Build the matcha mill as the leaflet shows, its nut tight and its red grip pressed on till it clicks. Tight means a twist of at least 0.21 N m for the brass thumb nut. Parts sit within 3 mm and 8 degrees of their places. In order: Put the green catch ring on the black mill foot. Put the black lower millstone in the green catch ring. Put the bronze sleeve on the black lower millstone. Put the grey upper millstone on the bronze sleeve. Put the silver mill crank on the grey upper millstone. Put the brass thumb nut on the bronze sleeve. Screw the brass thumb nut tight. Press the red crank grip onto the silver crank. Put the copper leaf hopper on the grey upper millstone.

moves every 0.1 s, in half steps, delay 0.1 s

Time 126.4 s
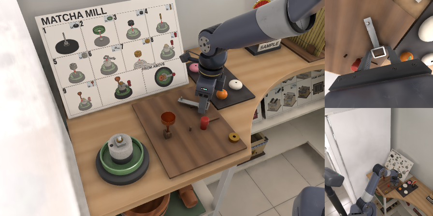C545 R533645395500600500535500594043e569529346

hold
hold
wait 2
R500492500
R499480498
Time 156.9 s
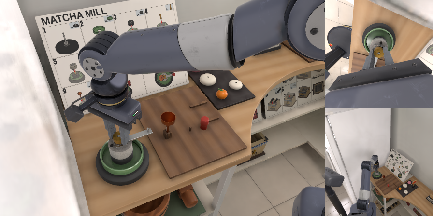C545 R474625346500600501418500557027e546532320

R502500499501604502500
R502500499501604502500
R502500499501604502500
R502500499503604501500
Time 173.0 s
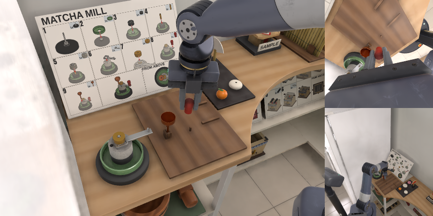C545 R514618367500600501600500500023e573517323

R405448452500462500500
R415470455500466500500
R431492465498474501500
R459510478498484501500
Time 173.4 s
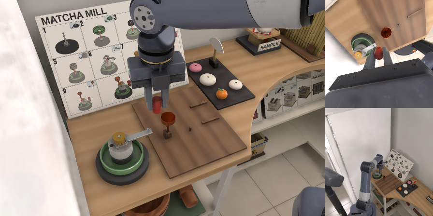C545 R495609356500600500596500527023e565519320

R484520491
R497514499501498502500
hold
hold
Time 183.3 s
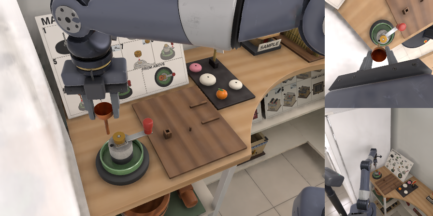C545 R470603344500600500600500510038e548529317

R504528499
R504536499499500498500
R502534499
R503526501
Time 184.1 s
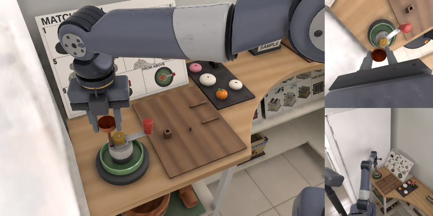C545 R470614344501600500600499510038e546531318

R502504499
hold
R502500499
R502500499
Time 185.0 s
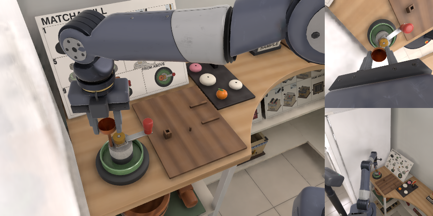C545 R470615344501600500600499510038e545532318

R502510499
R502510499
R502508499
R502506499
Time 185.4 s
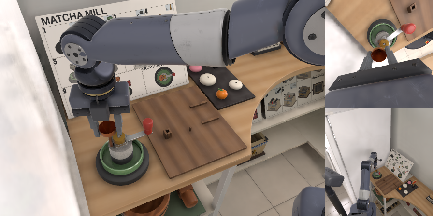C545 R470617344501600500600499510038e545532318

R503508501
R503508501
hold
R502500499
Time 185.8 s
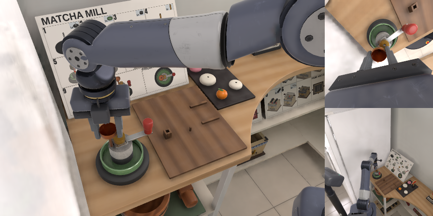C545 R470619344501600500600499510038e544533319

hold
hold
R502500499500498500512
hold
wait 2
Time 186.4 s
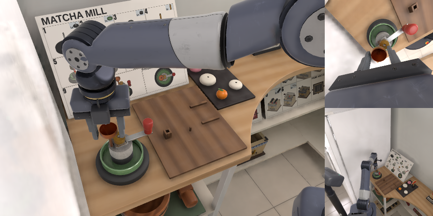C545 R470619344501600500599499511050e544533319

R503496501
hold
hold
hold
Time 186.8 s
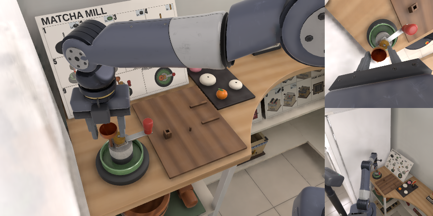C545 R470619344501600500599499511050e544533319

R502486499
R502468499
R502444499
R504426499
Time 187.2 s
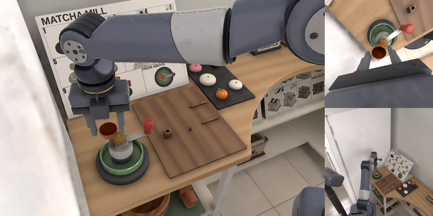C545 R470614344501600500599499511050e545532318

R517420494
R534424488
R551436482
R559452480
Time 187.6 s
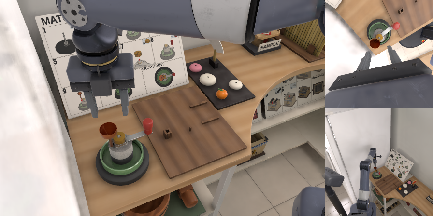C545 R475598342501600500599499511050e551526316

R549466483
R534480488
R517490494
hold
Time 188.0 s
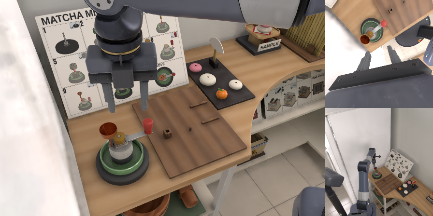C545 R484592339501600500599499511050e562519313

hold
hold
hold
hold
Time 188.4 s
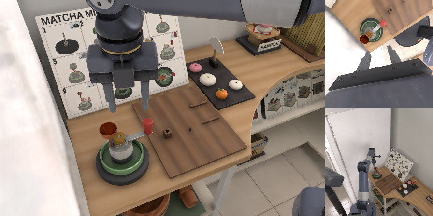C545 R484592339501600500599499511050e562519312

hold
hold
hold
hold
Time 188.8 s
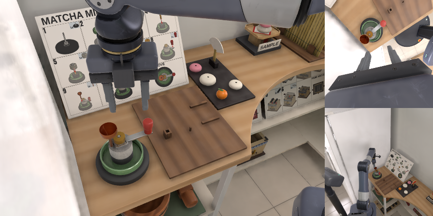C545 R484592339501600500599499511050e562519312

done
